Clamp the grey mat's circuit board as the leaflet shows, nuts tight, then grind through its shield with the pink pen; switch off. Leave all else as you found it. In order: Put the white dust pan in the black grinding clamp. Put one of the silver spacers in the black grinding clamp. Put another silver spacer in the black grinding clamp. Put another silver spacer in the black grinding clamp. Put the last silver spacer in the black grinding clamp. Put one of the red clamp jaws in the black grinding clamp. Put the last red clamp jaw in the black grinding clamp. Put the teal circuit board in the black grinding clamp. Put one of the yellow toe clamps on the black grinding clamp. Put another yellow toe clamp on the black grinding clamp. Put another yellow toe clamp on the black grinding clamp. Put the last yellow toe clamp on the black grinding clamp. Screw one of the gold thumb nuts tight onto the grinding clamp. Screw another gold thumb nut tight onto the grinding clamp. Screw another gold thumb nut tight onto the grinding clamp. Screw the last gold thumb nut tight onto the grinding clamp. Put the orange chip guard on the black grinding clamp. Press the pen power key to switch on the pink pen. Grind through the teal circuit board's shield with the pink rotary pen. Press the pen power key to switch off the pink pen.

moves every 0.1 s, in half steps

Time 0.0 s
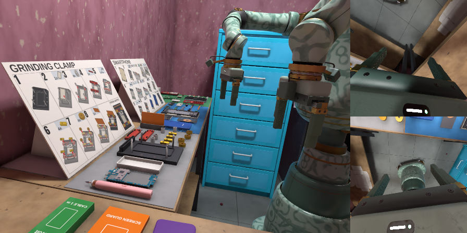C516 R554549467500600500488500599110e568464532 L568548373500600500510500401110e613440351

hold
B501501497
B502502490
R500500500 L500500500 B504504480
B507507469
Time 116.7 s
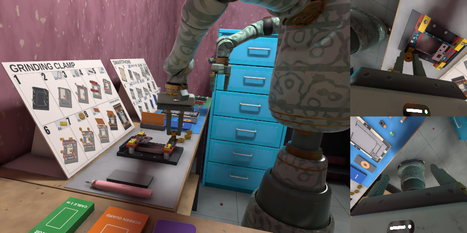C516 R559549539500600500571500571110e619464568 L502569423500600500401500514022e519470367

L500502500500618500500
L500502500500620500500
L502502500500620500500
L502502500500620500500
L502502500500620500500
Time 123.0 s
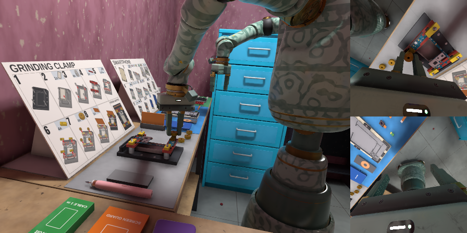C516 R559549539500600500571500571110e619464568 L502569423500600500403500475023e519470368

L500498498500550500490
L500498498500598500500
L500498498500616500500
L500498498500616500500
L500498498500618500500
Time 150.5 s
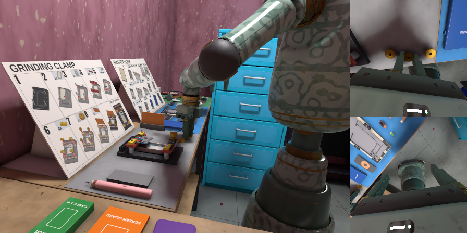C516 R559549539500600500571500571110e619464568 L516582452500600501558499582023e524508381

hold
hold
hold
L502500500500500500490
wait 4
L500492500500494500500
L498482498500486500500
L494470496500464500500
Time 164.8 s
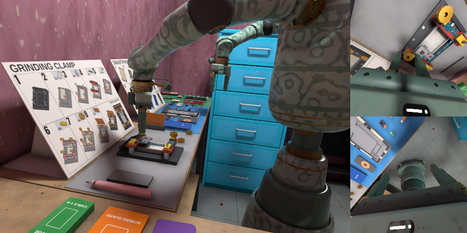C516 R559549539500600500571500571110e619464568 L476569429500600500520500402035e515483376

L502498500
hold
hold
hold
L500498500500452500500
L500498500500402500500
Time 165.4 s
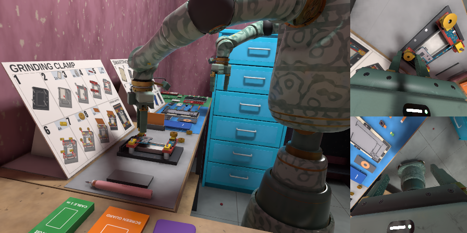C516 R559549539500600500571500571110e619464568 L476568429500600501544500410035e515483376

L502500500500384500500
L502500500500384500500
L500498500500384500500
L500498500500382500500
L502500500498382500500
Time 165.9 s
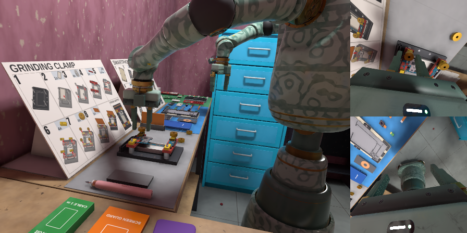C516 R559549539500600500571500571110e619464568 L476568429500600501600500498035e516484375

L502500500498384500500e506514498
L500500500500384500500
L502500500500382500500
L500498500500382502500
L502498500500384500500
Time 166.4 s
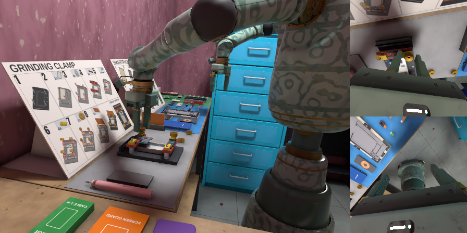C516 R559549539500600500571500571110e619464568 L476569429500600501547500588035e517487375

L502500500500384500500
L500500500498384500500
L500500500500382500500
L500498500500382500500
L502498498500384500500e510518497
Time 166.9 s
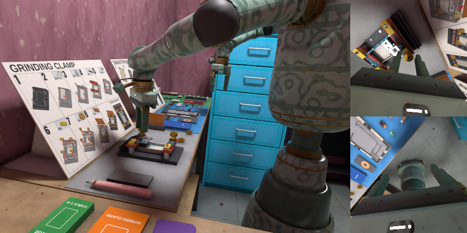C516 R559549539500600500571500571110e619464568 L476568429500600501443499582035e518490375

L502500500500384500500
L502500500498384500500
L502500500498382500500
L500500500500384500500
L502500500500384500500
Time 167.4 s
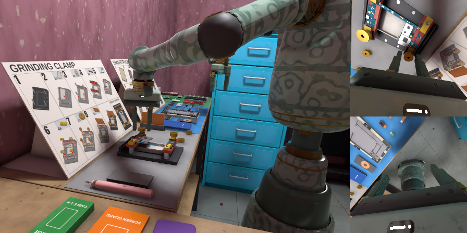C516 R559549539500600500571500571110e619464568 L476569429500600500401500486035e521496374

L500498500500384500500e516536505
L502500500500388500500
L502500500500408500500
L502500500500434500500
L500500500500464500500
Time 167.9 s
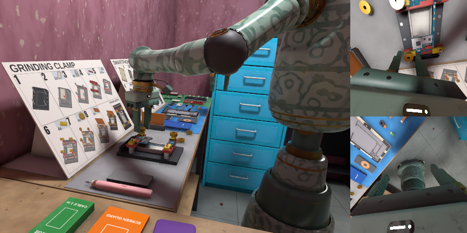C516 R559549539500600500571500571110e619464568 L476569429500600501441500419035e525504376

L500498500500488500481
hold
hold
hold
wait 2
L500500498500550500490
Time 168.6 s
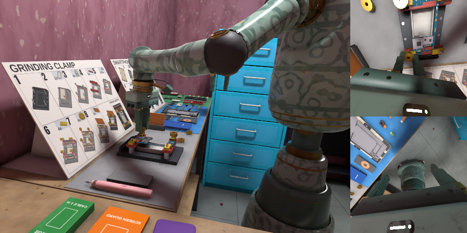C516 R559549539500600500571500571110e619464568 L476569429500600501445501416023e525504376

L500498498500598500500
L500498498500616500500
L500498498500618500500
L500498498500618500500
L500498498500618502500
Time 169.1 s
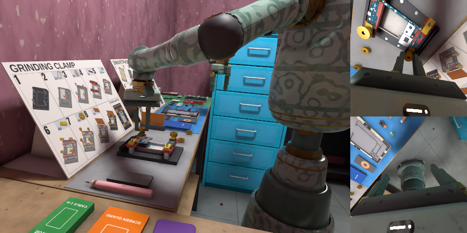C516 R559549539500600500571500571110e619464568 L476569429500600501400500501022e521496375

L500498498500618502500
L500498498500618502500
L500498498500618502500
L500498498500618502500
L500498498500618502500
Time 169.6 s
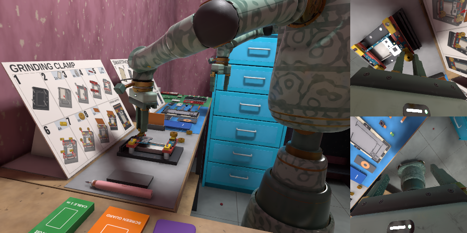C516 R559549539500600500571500571110e619464568 L476569429500600501446500584022e518490375

L502498498500618500500
L502498498500620500500
L502498498500618500500
L502498498500618500500
L500498498500618500500
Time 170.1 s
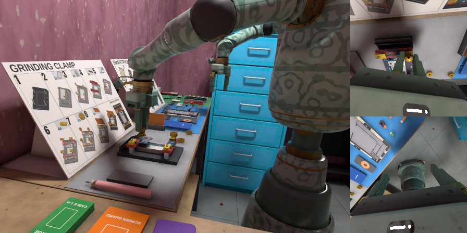C516 R559549539500600500571500571110e619464568 L476569429500600500560500580022e516487375

L500498498500618500500
L500498496500618500500
L500498496502620500500
L500496496502618500500
L500496496500618500500
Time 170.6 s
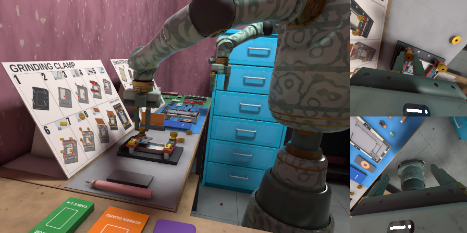C516 R559549539500600500571500571110e619464568 L476569429500600501598500482022e516485375

L500496496500618500500
L500496496500618500500
L500496496500614502500
L500496496500592502500
L500496496500568502500
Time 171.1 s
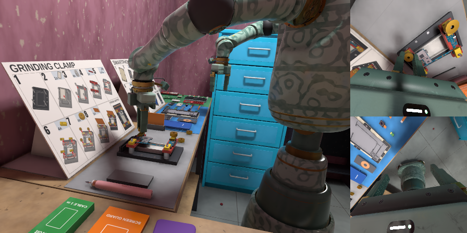C516 R559549539500600500571500571110e619464568 L476569429500600501536501407022e515483376

L498496498500536500500
L498496498500512500513
hold
hold
hold
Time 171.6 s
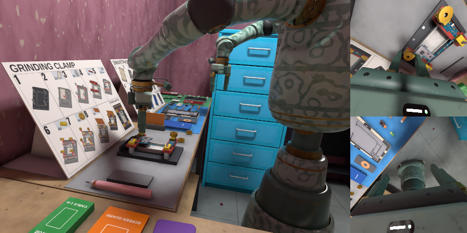C516 R559549539500600500571500571110e619464568 L476569429500600501521501402035e515483376

L502500500
hold
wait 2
L500498500500452500500
L500498500498404500500
L502500500498384500500
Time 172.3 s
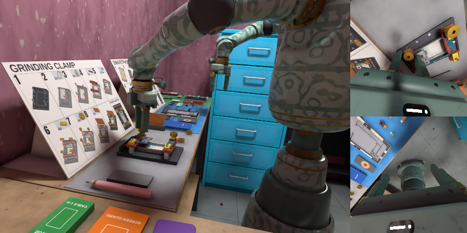C516 R559549539500600500571500571110e619464568 L476569429500600500562500421035e515483376

L502500500500382500500
L502498500500382500500
L500498500500382500500
L500500500500384502500
L500500500500384502500
